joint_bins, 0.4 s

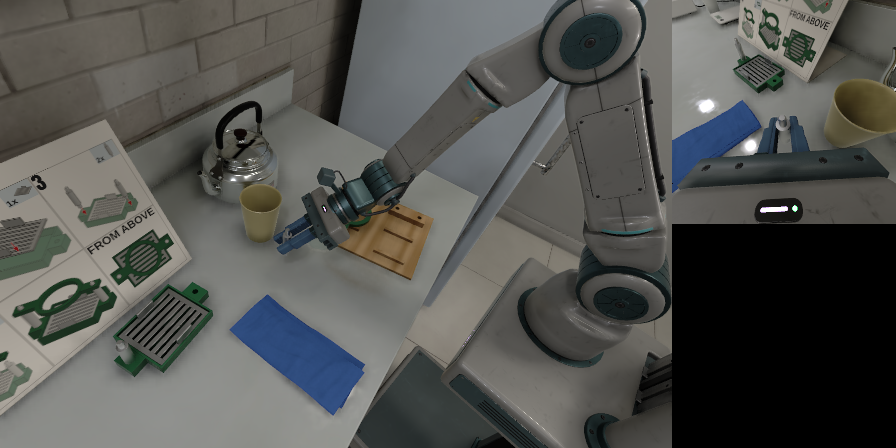R joints -11 35 7 124 118 38 21, 538 281 92, 37 73 -58, 89 -45 1, 16. Torso joints 588. Camera 228 601 646, 37 -58 -73, -73 -67 16

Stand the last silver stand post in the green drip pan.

103 149 136 91 131 109 139 0 128
